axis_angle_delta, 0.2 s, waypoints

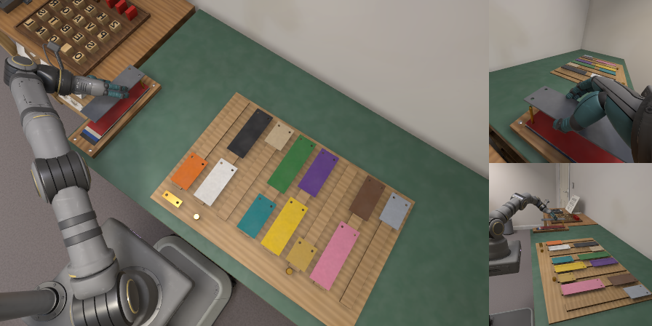R 453 393 954, 62 1 -78, 15 -98 11, 49, tips 13 8 105, 18 66 106, 3 74 106. Base. Camera 246 -166 1702, 30 17 -94, 59 -81 4

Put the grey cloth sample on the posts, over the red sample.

position: 0.0 0.7 -0.6; rotation: 0.16 0.12 0.98 0.4; gripper: 3.5; thumb: -0.1 0.7 0.0; index: 0.0 0.0 0.0; middle: 0.0 -0.8 -0.1
base: 0.0 0.0 0.0
